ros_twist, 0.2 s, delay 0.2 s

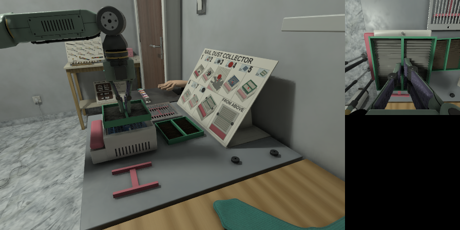R 569 225 133, 0 0 -100, 98 -18 0, 5. Base. Camera 430 -333 362, 44 79 -43, 86 -50 -3

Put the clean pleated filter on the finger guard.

twist: {linear: {x: 0.000, y: 0.000, z: -0.010}, angular: {x: 0.00, y: 0.00, z: 0.00}}
gripper: {position: 0.000}
cmd_vel: {linear: {x: 0.000, y: 0.000}, angular: {z: 0.00}}
